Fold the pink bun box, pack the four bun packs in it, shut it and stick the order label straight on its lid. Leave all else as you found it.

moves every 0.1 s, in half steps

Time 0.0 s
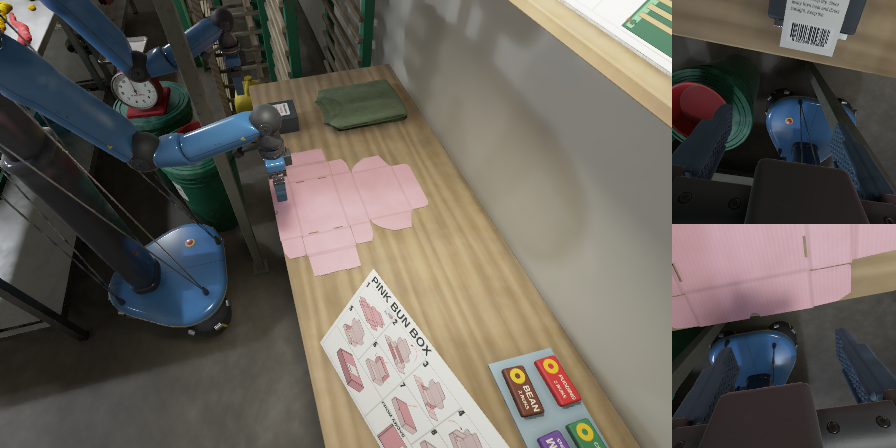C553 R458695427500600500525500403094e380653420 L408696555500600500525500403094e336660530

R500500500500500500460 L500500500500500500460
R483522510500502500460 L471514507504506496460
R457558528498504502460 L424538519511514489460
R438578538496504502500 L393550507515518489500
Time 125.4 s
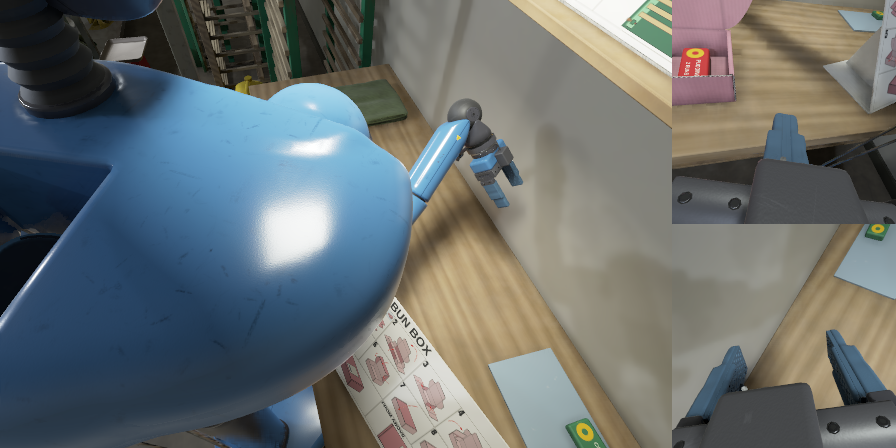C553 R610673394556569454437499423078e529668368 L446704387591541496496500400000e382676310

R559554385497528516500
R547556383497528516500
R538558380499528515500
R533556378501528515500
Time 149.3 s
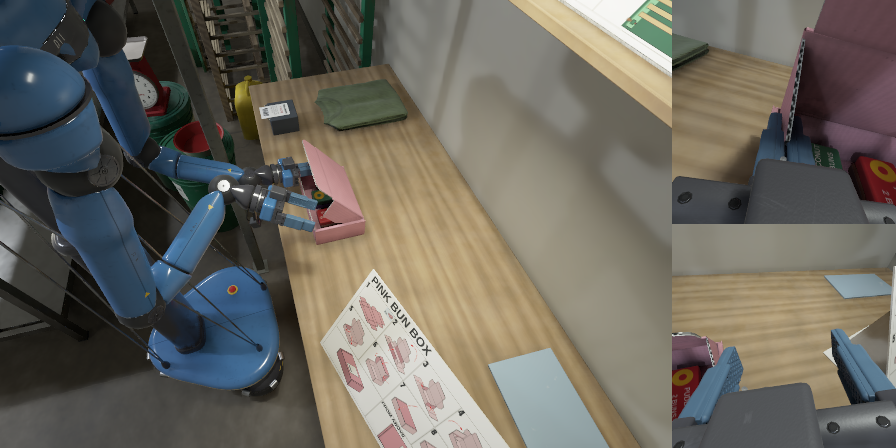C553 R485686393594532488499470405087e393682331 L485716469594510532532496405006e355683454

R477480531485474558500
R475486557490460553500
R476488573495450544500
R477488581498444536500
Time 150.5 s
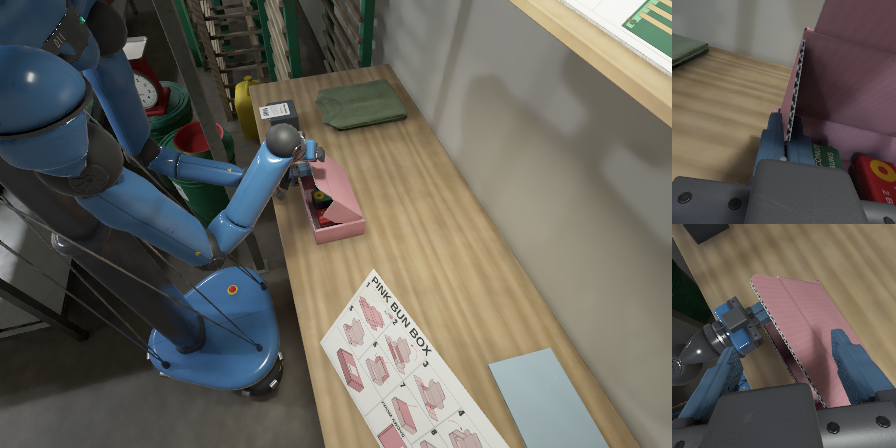C553 R478676439511577562599496488087e423682365 L485716469594510532532496405006e355683454

R564504520528448531500
R577510498533460536500
R582514479534474540500
R576516470531484537500
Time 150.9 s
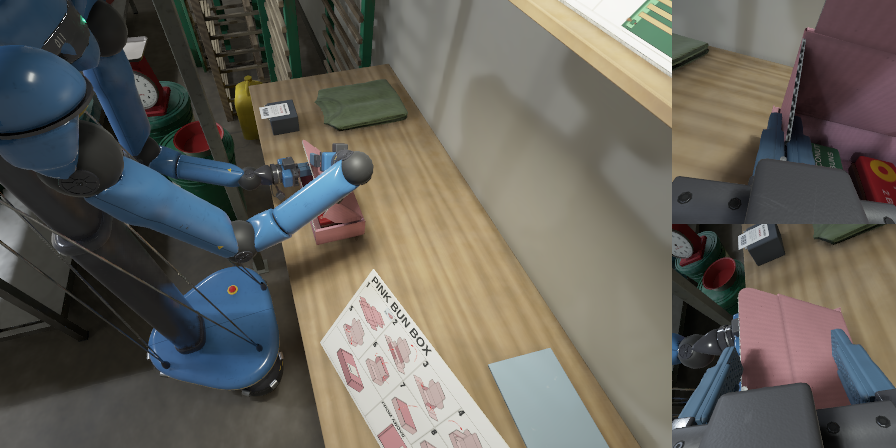C553 R496679439468554577594523523087e443675367 L485716469594510532532496405006e355683454

R546508477519494523500
hold
hold
hold
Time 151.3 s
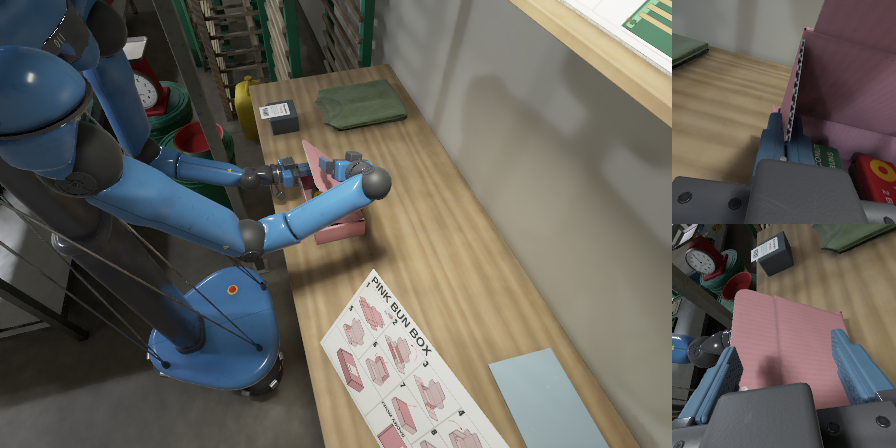C553 R500679437463548580592528526087e448672365 L485716469594510532532496405006e355683454

hold
R502502500
R498510498
R491522494500502498500
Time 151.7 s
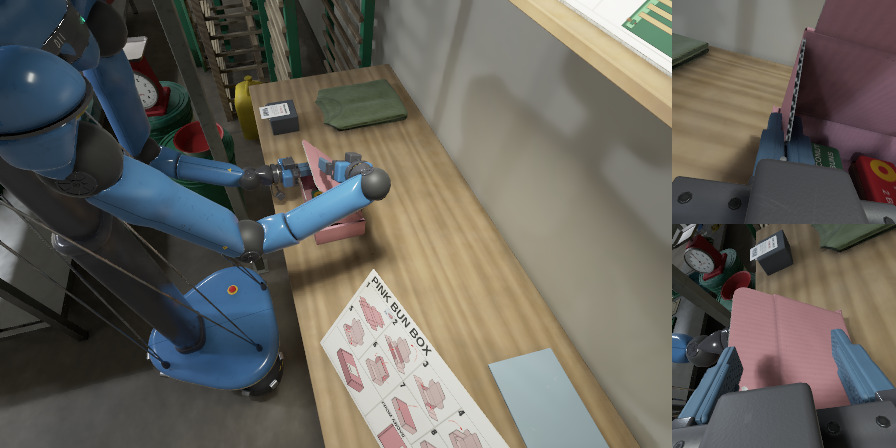C553 R499681436463548580593528526087e448672365 L485716469594510532532496405006e355683454

R487530492500502498497
R485530492
R485528494498500500500
R483526493494500499500
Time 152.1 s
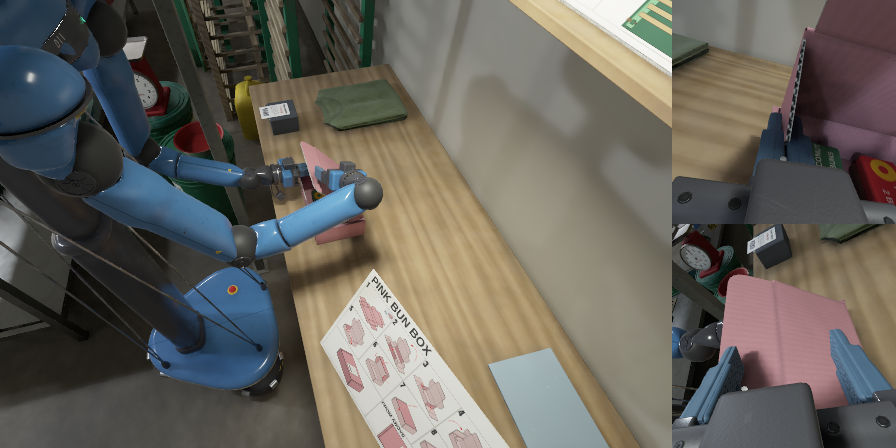C553 R496687435464549580593527525084e443675363 L485716469594510532532496405006e355683454

R479528495492498497500
R475530494490498496500
R475534492490498496496
R479536495490496496500
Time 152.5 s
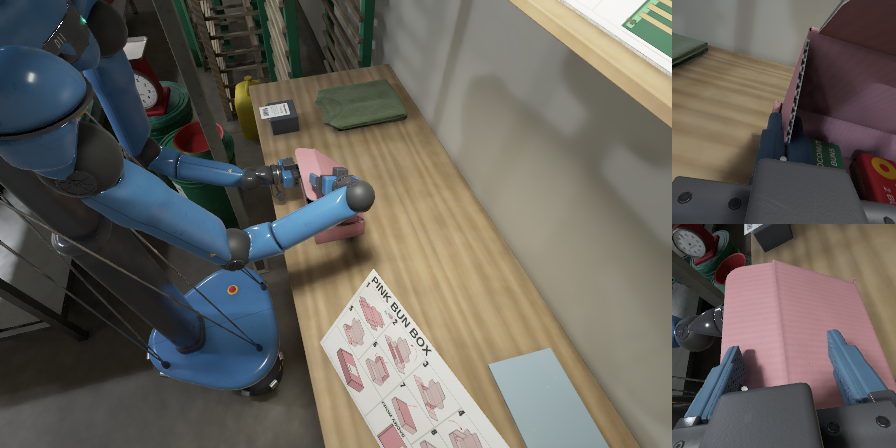C553 R491693433464554576593528524079e439677363 L485716468594510531532496405006e355683454

R488536498490496496500
R496534501490498496500
R500532502496498487490
R502526502502500474500
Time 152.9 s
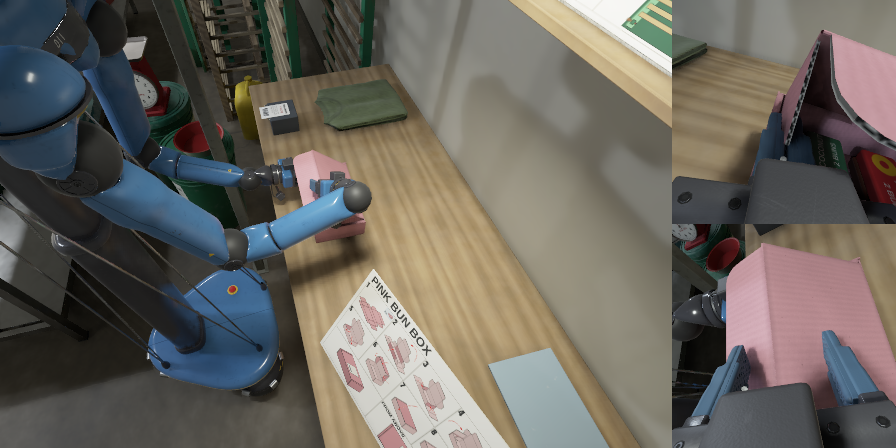C553 R490699433466559573594523525070e437677363 L485716468595510531531496405006e355683454

R504522501504500464489
R504520501502500462500
R508518503500500460487
R510516504500500460500
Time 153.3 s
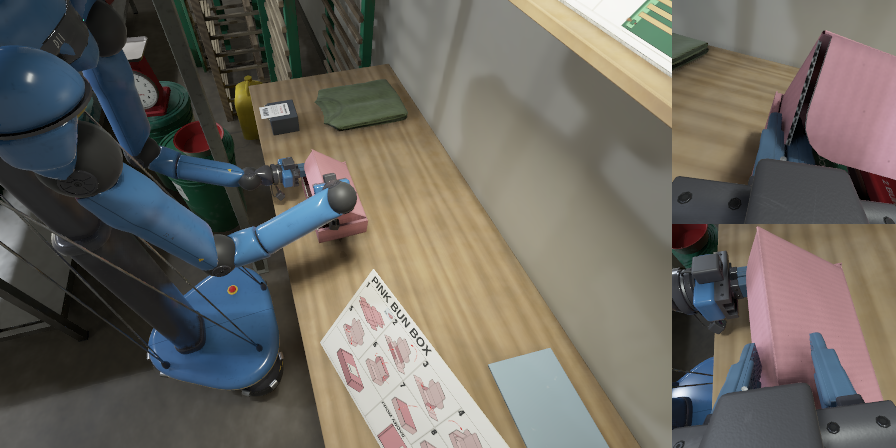C553 R491702434483564575597496526048e430680361 L485716469594510532532496405006e355683454

R512512504502502462487
R514510504502502462500
R510510502501502466490
R510508502501502470490
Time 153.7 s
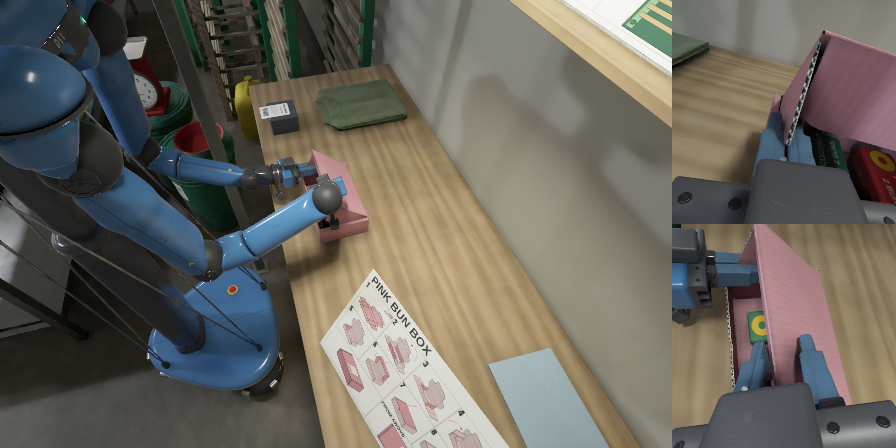C553 R494703434500565576593472524031e423683359 L485716469594511532532497405006e355683454

R506506501501500480493 L500498498498500500510
L500498500498500500508
hold
hold
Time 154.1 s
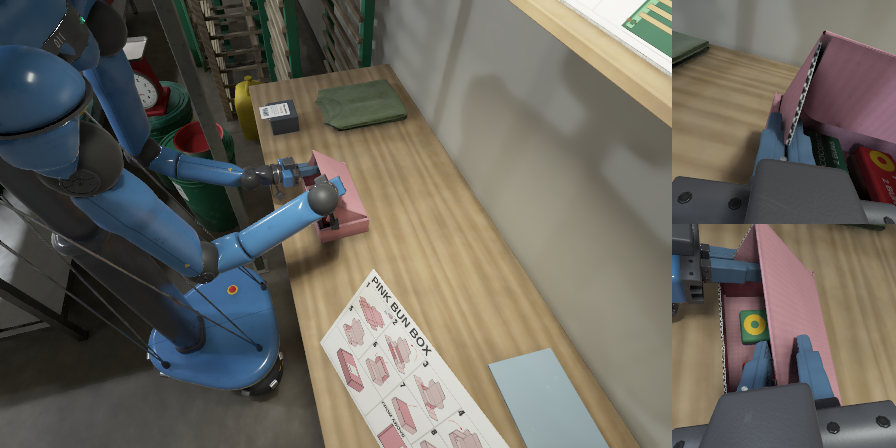C553 R494703435506564576590464524026e420683358 L485716469594511532532496405013e355683454

L500498498500500498500
R500502500500500500496
R500502500500500500509 L483496493500500500506
R500502500500502500490 L452494482
